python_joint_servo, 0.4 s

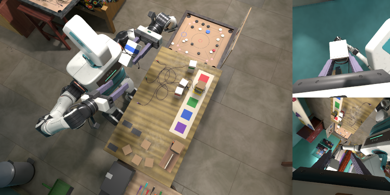R joints 143 39 -94 69 -12 87 116, 358 -70 594, -9 86 -50, -87 -31 -38, 80. L joints 105 50 -44 102 -38 49 -18, 333 50 643, 6 -100 6, -99 -6 -10, 51. Torso joints 334. Base. Camera 719 -214 1416, -26 20 -95, 77 64 -7
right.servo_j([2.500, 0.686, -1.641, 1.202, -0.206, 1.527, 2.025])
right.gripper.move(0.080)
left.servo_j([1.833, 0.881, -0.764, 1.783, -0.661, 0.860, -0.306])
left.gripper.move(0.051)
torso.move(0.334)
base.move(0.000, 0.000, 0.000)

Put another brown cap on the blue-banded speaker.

right.servo_j([2.430, 0.739, -1.692, 1.386, -0.385, 1.514, 1.740])
left.servo_j([1.887, 0.904, -0.828, 1.737, -0.718, 1.151, -0.354])
left.gripper.move(0.041)
